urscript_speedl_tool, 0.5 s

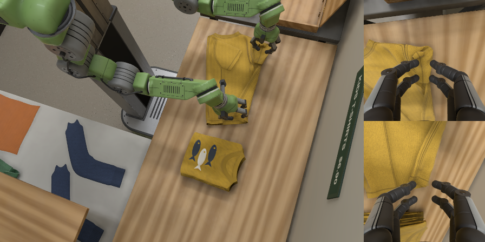R 17 1171 393, 37 93 0, 93 -37 1, 31, tips 19 -24 147, 18 23 147, -18 24 147, -18 -24 146. L 147 1191 686, 0 100 0, 89 0 -46, 21, tips 18 18 147, 18 -18 147, -18 -18 146, -18 18 146. Base. Camera 2052, -16 94 30, 99 17 0

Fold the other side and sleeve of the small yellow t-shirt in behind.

speedl(in_tool([0.000, 0.000, 0.000, 0.00, 0.00, 0.00]), a=5) # right
rq_move(193) # right
set_thumb([0.000, 0.000, 0.000]) # right
set_index([0.000, 0.000, 0.000]) # right
set_middle([0.000, 0.000, 0.000]) # right
set_ring([0.000, 0.000, 0.000]) # right
speedl(in_tool([-0.005, -0.001, 0.046, 0.00, 0.01, -0.31]), a=5) # left
rq_move(216) # left
set_thumb([0.000, 0.000, 0.000]) # left
set_index([0.000, 0.002, 0.000]) # left
set_middle([0.000, 0.003, 0.000]) # left
set_ring([0.000, -0.002, 0.000]) # left
set_base([0.000, 0.000, 0.000])
